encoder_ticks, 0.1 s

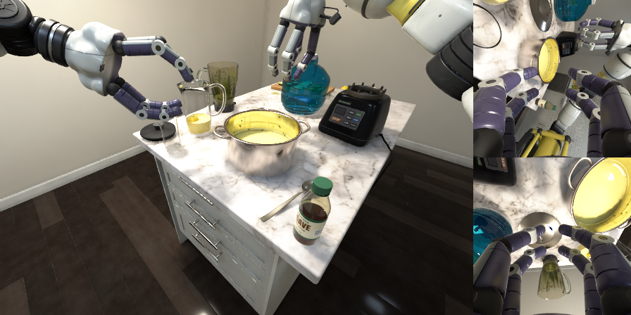R joints 115 21 -81 43 98 -109 -98, 895 -318 248, 11 13 -99, -57 82 5, 29, tips 29 -27 234, 29 28 235, -29 28 235, -29 -28 235. L joints 117 44 -99 94 -26 49 -50, 723 54 252, 6 -89 -44, 3 -44 90, 70, tips 29 48 234, 29 -48 234, -29 -48 235, -29 48 234. Torso joints 445. Camera 163 -14 415, 80 -13 -58, -16 -99 0
3356,2286,1122,2537,3166,805,931,29,29,-27,234,29,28,235,-29,28,235,-29,-28,235,3381,2553,924,3119,1749,2610,1474,70,29,48,234,29,-48,234,-29,-48,235,-29,48,234,445

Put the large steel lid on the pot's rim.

3348,2212,1083,2446,3102,849,849,29,29,-27,234,29,28,235,-29,27,235,-29,-28,235,3380,2554,924,3122,1749,2605,1475,70,29,48,234,29,-48,234,-29,-48,234,-29,48,234,445
